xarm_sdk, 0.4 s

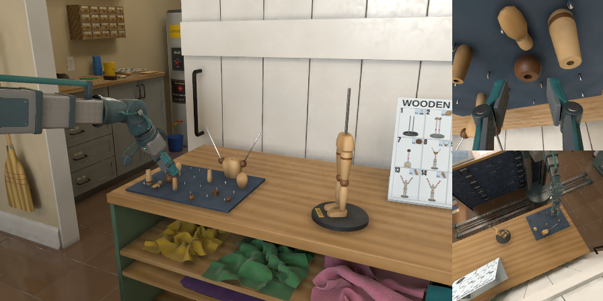R 713 -179 53, 47 -17 -87, 35 94 0, 42. Base. Camera -230 -880 474, 84 45 -30, 46 -89 -2
arm.set_servo_cartesian([712.8, -179.2, 53.0, -179.9, 29.9, 159.8])
arm.set_gripper_position(373)
base.move(0.0, 0.0, 0.0)

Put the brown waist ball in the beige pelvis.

arm.set_servo_cartesian([712.8, -178.9, 28.6, -180.4, 29.9, 159.5])
base.move(0.0, -0.1, 0.0)
